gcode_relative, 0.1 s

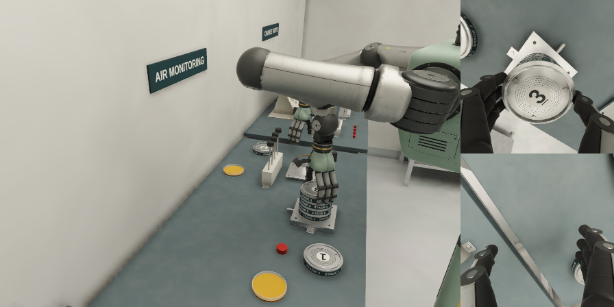R 677 -341 79, 0 1 -100, 1 100 1, 124, tips 0 -72 145, 23 70 147, 0 70 147, -23 70 147. L 338 101 112, -1 0 -100, 85 -53 -1, 101, tips 0 62 145, 23 -53 147, 0 -57 147, -23 -54 147. Base. Camera -90 949 681, 63 -65 -43, -72 -70 -1

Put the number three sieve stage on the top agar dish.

T2 G91 G1 X0.0 Y0.0 Z0.0 A0.0 B0.0 C0.0 S86.7
